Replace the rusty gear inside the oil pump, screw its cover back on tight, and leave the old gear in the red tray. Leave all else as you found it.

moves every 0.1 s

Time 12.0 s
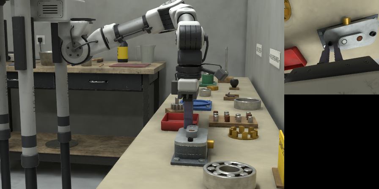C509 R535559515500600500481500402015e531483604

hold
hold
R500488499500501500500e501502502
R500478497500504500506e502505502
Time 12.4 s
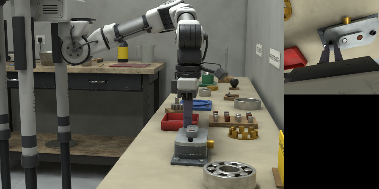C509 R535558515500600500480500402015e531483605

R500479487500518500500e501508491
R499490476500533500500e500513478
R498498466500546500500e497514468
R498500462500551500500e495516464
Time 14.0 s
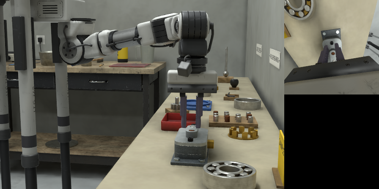C509 R533552485500600500400500509021e524495575

hold
R500509500
R500518500
R500522500
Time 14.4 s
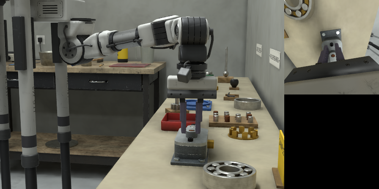C509 R533557485500600500400500509021e524497575

R500519500500500500478
R500512501
hold
hold
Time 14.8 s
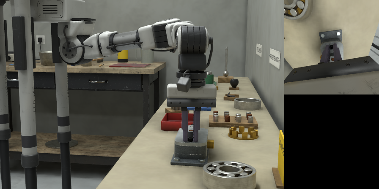C509 R532561485500600500400500509012e525499576

hold
hold
R500501500500498500500
R500501500500488500500
R500501500501475501500
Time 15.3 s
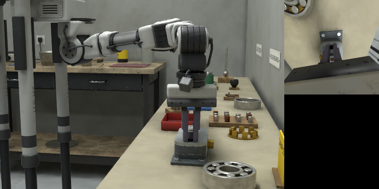C509 R532561485500600500400500499012e525499576

R500501500501460501500
R500501500500448500500
R500501500500441500500
R500501500501439500500
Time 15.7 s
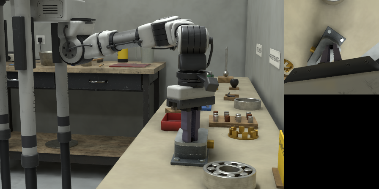C509 R532561485500600500426500433012e525497575

R500501500501440500500
R501502500501444500510
R501502500500463500504
R500501500
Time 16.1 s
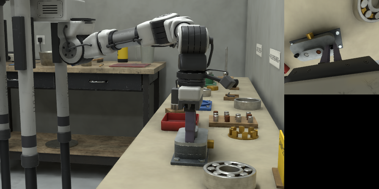C509 R532561485500600500481500402012e524495575

R496500501
R492499503
R492498506
R498499508500500500500
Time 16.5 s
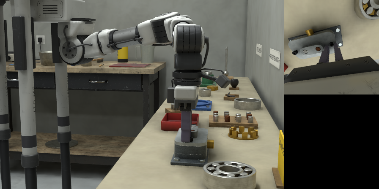C509 R530560486500600499481499402017e524494576

R511500504
R523500499
R522500493
R508501489
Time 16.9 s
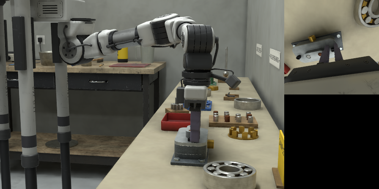C509 R536560484499600500481499402016e524496575

R489500493
R477499500
R480499508
R493499512
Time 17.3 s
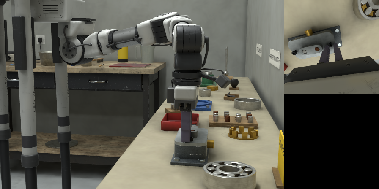C509 R530560486500600500481500402016e524494575

R512500508
R523500500
R522500493
R508501489
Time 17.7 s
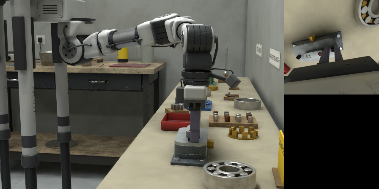C509 R536560484499600500481500402016e524495575

R489501493
R477500500
R479500508
R493500512
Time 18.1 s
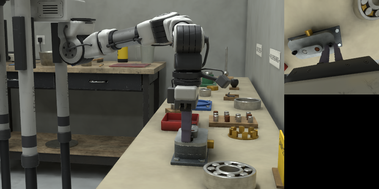C509 R530560485500600500481500402016e524494575

R512500508
R523500500
R522500493
R508501489
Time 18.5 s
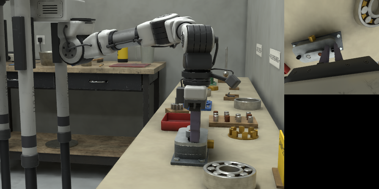C509 R536560484499600500481500402016e524496575

R489500493
R477500500
R478499508
R493499512
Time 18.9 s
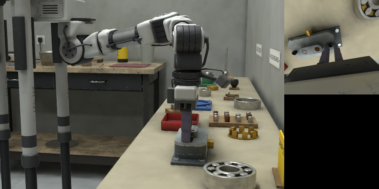C509 R530560486500600500481500402016e524494575

R512500508
R523501500
R522501493
R508501489
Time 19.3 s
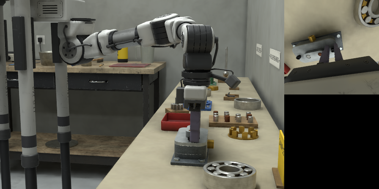C509 R536560484499600500481500402016e524496575

R489500493
R477500500
R479499508
R493499512
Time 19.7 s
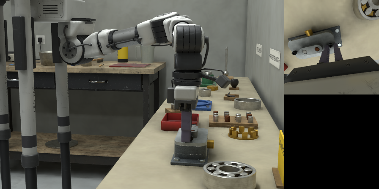C509 R530560486500600500481500402016e524494575

R512500508
R523500500
R522500494
R508501492
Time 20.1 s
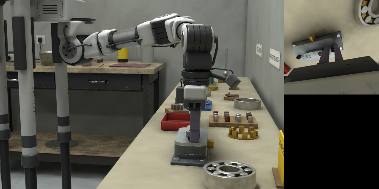C509 R536560485499600500481500402016e524495575

R490501495
R477500501
R480500507
R493500509
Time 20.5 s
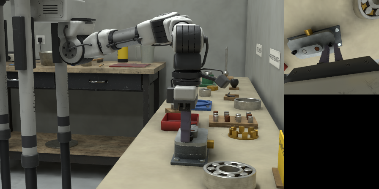C509 R529560486500600500481500402016e524494575

R513500505
R523500498
R522500494
R508501492
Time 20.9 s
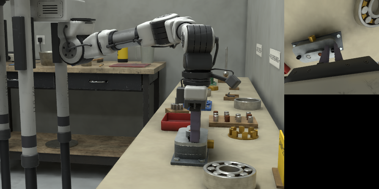C509 R536560485499600500481500402016e524496575

R489500496
R477500502
R480499507
R495499509
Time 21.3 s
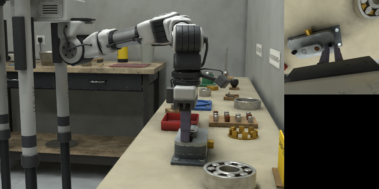C509 R530560485500600500481500402016e524494575

R513500505
R523501498
R520501494
R506501492
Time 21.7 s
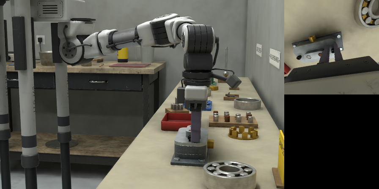C509 R536560484500600500481500402016e524496575

R488500496
R477499501
R480497505
R489496505
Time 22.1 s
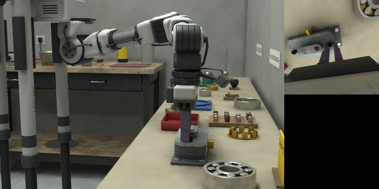C509 R529560485500600500481500402016e524494575

R497497504
hold
hold
hold
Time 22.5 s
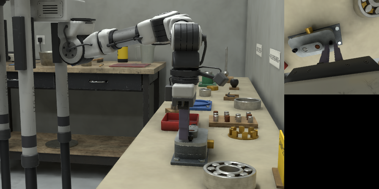C509 R529559486500600500481500402016e524494576

R500487500
R501476501500503500528
R503476506500519500500
R505487511500536500500
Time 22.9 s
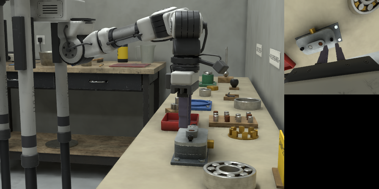C509 R529552487500600500465500406031e524491577

R507495515500548500500
R508498517500553500500
R508500518500556500500
R508500518500556500500
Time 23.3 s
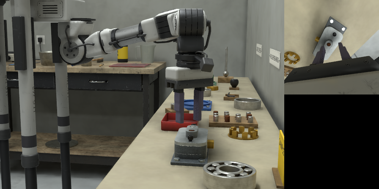C509 R533551494500600500411500455044e527492584

R507500516500552500500
R507500514500547500500
R505500511500536500500
R504500508500524500500
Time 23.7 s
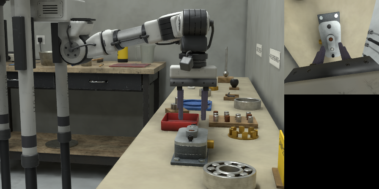C509 R535551499500600500401500512044e530493589

R501500504500512500500
hold
R500500500500501500500
hold
